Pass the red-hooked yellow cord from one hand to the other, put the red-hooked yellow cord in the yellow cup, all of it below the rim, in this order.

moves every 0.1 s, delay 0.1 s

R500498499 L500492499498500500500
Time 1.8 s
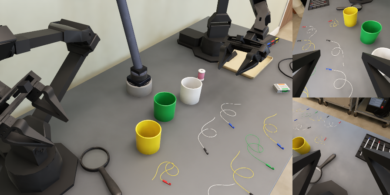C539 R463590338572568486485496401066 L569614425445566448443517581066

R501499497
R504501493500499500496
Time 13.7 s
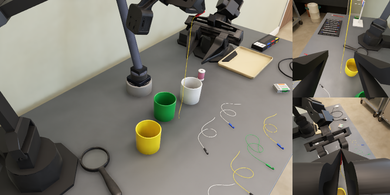C539 R535550389565565539551500414000 L533584391450553432420500560041

L483489484
L487490487498500501460
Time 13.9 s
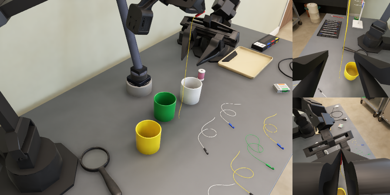C539 R535550389565565539551500414000 L529583388450553432420500560041

hold
L495490495
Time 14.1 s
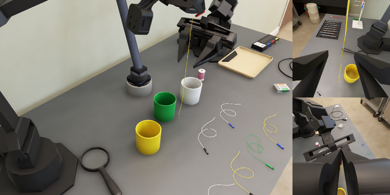C539 R535550389565565539551500414000 L527583385450553432420501560038

L497489498
hold
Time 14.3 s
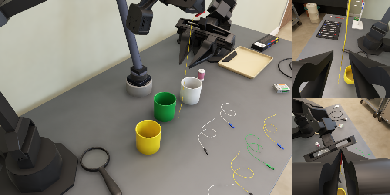C539 R535550389565565539551500414000 L526583384450553432420500560020

hold
hold
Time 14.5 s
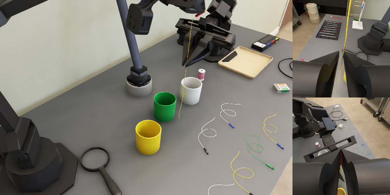C539 R535550389565565539551500414000 L526583384450553432420500560002

hold
hold
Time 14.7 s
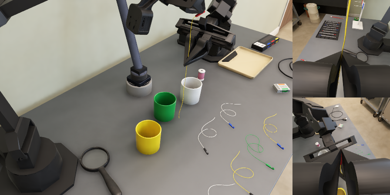C539 R535550389565565539551500414000 L526583384450553432420500560000

hold
L498490500
hold
R498498498500500499500
R494504492
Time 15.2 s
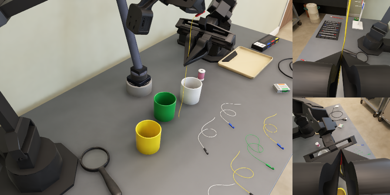C539 R535550389565565539551500414000 L526583384450553432420500560000

R488514484
R479523475
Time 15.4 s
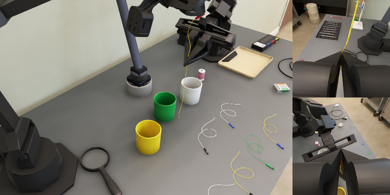C539 R535553388564566539552500414000 L526583384450553432420500560000

R473527471
R472533470
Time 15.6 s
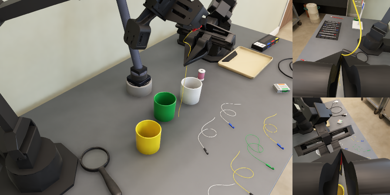C539 R533559384563567539552500415000 L526583384450553432420500560000

R475537473
R480538478
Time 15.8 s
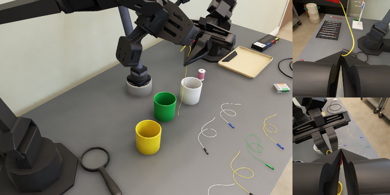C539 R529565380563567539552500415000 L526583384450553432420500560000

R485533484
R489525489
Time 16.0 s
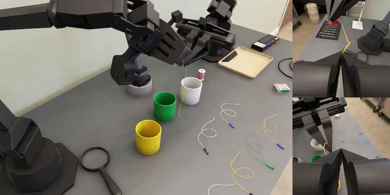C539 R526573376564567539552500415000 L526583384450553432420500560000

R492514493501501497520
hold
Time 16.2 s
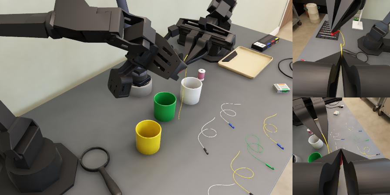C539 R525578374564566539552501415000 L526583384450553432420500560000

R496496499
hold
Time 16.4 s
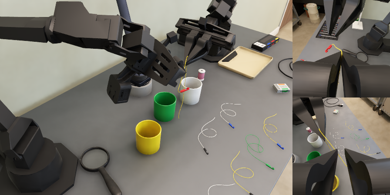C539 R525580374563567539552501415016 L526583384450553432420500560000

R497491500
hold
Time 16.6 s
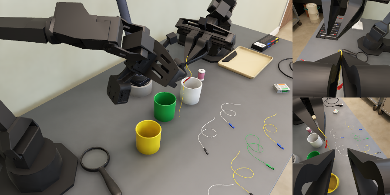C539 R525581374563567539552501414020 L526583384450553432420500560000

hold
hold
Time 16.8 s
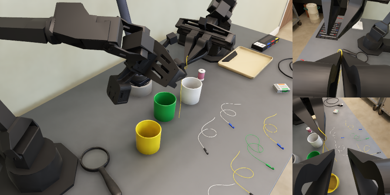C539 R525581374563567539552501414020 L526583384450553432420500560000

hold
hold
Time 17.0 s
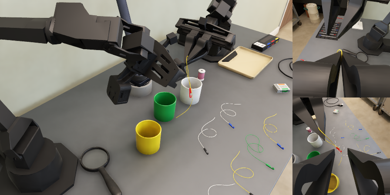C539 R525581374563567539552501414020 L526583384450553432420500560000

R494490492500503496500
R491490483500506496504
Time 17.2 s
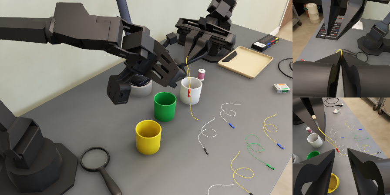C539 R525581374563567539552501414020 L526583384450553432420500560000

R486488469500512496500
R481488457500517496505 L497490500
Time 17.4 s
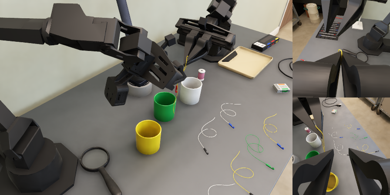C539 R524581371565566537549501413024 L526583384450553432420500560000

R477488447500520497500 L493491500498501500500
R474489441499522497504 L487491500498503500500
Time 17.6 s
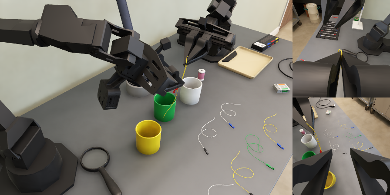C539 R521580364569566531541501409029 L526583384450553432420500560000

R472491439499523498500 L478492501499504500500
R471492439499524498504 L471493501499506501500
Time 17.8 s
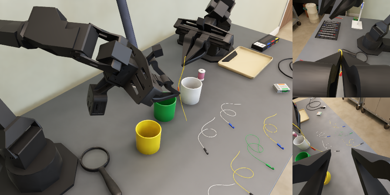C539 R518579355572565523530500405033 L524583384449553433421501561000

R470492441500524498500 L466494501499506501500
R471492443500523498500 L465493501499506500500
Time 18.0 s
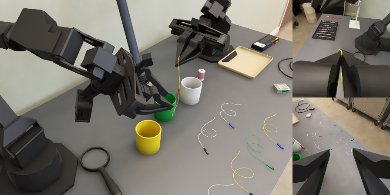C539 R514579345574565513517500402037 L520584384447554434422501563000

R473492449499521498500 L467493501499506500500
R477493456499518498503 L471492502498505500500
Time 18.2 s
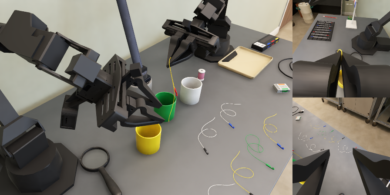C539 R510579336576565504505500400037 L515584384445554436424500565000

R482493466499514498500 L477491501498504501500
R486494475499511498500 L482490501498503501500
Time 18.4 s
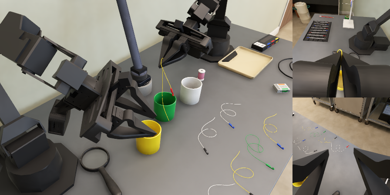C539 R507578329576565497495500400040 L511585385444555438426501568000

R491494486
R494494493 L493489500
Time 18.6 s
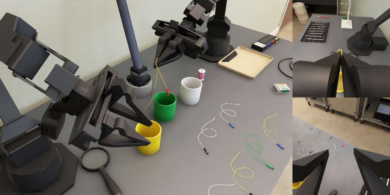C539 R505578325575565492490500401040 L508585385443555439427501569000

hold
hold
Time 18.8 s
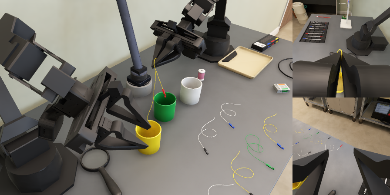C539 R504578324575565491488500401040 L508585385443555439428501569000

hold
hold
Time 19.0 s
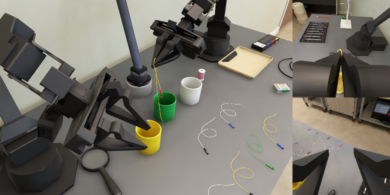C539 R504578323575565491488500401040 L507585384443555439428501569000

hold
hold
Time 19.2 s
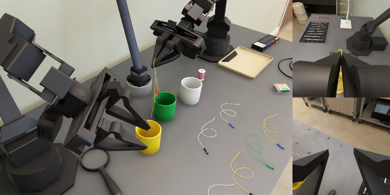C539 R504578323575565491488500401040 L507585384443555439428501569000

hold
hold
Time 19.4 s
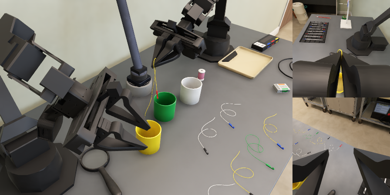C539 R504578323575565491488500401040 L507585384443555439428501569000

hold
hold
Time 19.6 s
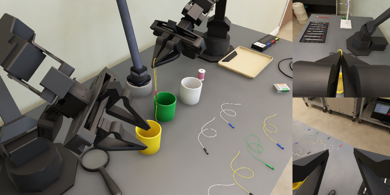C539 R504578323575565491488500401040 L507585384443555439428501569000

hold
hold
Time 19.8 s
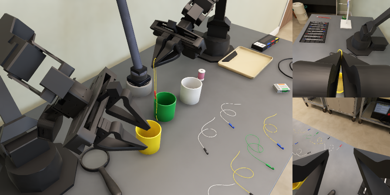C539 R504578323575565491488500401040 L507585384443555439428501569000

hold
hold
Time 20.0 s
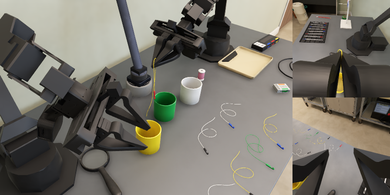C539 R504578323575565491488500401040 L507585384443555439428501569000

hold
hold
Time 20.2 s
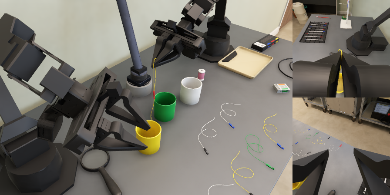C539 R504578323575565491488500401040 L507585384443555439428501569000

hold
hold
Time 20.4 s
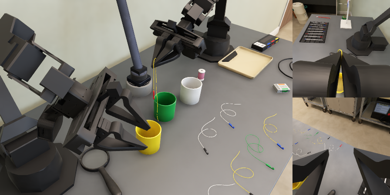C539 R504578323575565491488500401040 L507585384443555439428501569000

hold
hold
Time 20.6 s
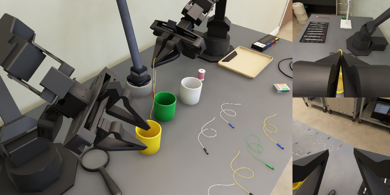C539 R504578323575565491488500401040 L507585384443555439428501569000

hold
hold
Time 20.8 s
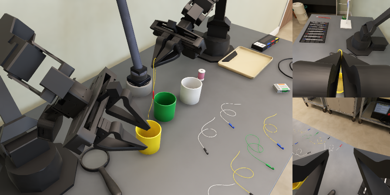C539 R504578323575565491488500401040 L507585384443555439428501569000

hold
hold
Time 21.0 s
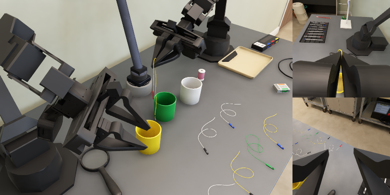C539 R504578323575565491488500401040 L507585384443555439428501569000

hold
hold
